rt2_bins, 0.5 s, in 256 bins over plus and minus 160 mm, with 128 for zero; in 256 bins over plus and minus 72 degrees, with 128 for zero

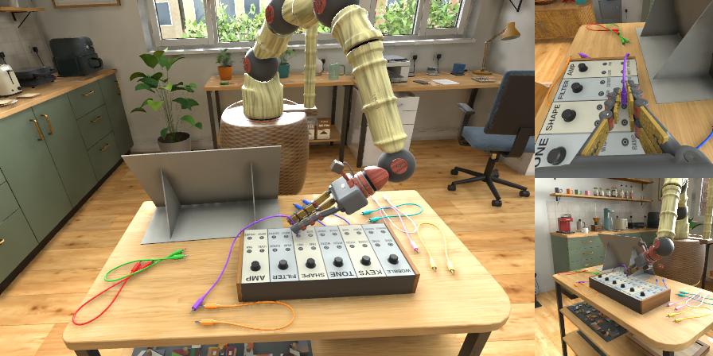R 585 73 98, 0 -82 -57, -100 0 0, 11. Base. Camera 1210 -8 576, -88 1 -48, 3 100 -4

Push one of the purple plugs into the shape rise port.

0 128 129 128 157 128 128 241 128 128 128
